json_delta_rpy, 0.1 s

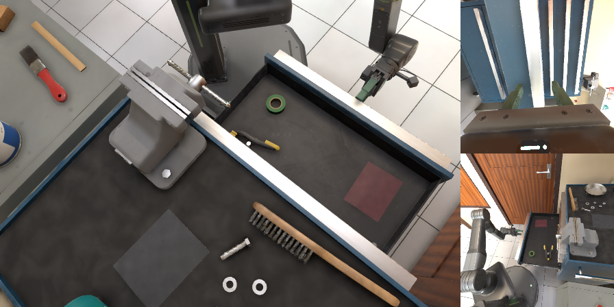R 325 -440 636, -72 -70 0, 0 0 100, 60. Camera 26 -858 1551, -9 31 -95, 99 -7 -12

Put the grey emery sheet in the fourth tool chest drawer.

{"arm": {"position": {"x": 7.1, "y": 7.1, "z": 0.1}}}
